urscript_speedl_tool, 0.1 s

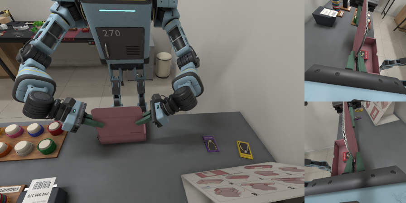R -192 454 337, 81 58 10, 13 -1 -99, 7. L -39 455 352, -82 57 -8, -9 1 100, 6. Base. Camera 1374, 2 69 72, 100 -3 0

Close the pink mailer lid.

speedl(in_tool([-0.023, -0.106, 0.018, -0.66, 0.00, -0.87]), a=5) # right
rq_move(254) # right
speedl(in_tool([-0.018, 0.096, 0.010, 0.59, 0.00, 0.86]), a=5) # left
rq_move(244) # left
set_base([0.000, 0.000, 0.00])
